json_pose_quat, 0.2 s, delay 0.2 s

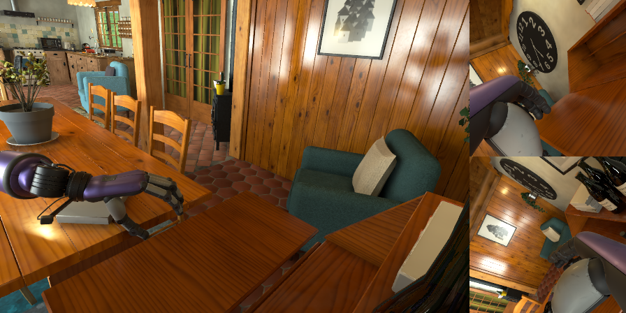R 662 10 1303, -22 98 0, 93 21 -28, 168, tips 26 -19 216, 37 182 218, 7 183 219, -22 184 213, -49 181 180. L 797 556 787, 60 9 -79, -77 -18 -61, 114, tips 26 -12 217, 37 -152 219, 7 -152 219, -21 -153 213, -48 -157 191. Camera 996 -163 1329, 4 92 -39, 100 -2 6
{"right": {"position": [0.662, 0.010, 1.303], "rotation": [0.612, -0.515, -0.483, -0.358], "gripper": 0.168, "thumb": [0.026, -0.019, 0.216], "index": [0.037, 0.182, 0.218], "middle": [0.007, 0.183, 0.219], "ring": [-0.022, 0.184, 0.213], "little": [-0.049, 0.181, 0.180]}, "left": {"position": [0.797, 0.556, 0.787], "rotation": [0.236, -0.736, 0.596, -0.217], "gripper": 0.114, "thumb": [0.026, -0.012, 0.217], "index": [0.037, -0.152, 0.219], "middle": [0.007, -0.152, 0.219], "ring": [-0.021, -0.153, 0.213], "little": [-0.048, -0.157, 0.191]}}

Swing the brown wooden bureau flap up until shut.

{"right": {"rotation": [0.612, -0.514, -0.483, -0.358], "thumb": [0.026, -0.018, 0.216]}, "left": {"position": [0.820, 0.553, 0.747], "rotation": [0.241, -0.735, 0.593, -0.221], "gripper": 0.115}}
